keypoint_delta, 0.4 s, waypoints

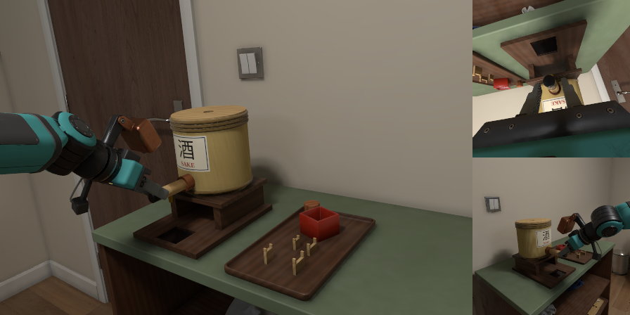R -194 279 776, 47 65 60, -79 0 62, 39. Camera 412, -2 27 96, 100 9 0

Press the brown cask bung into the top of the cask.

R517468477499502502489502504
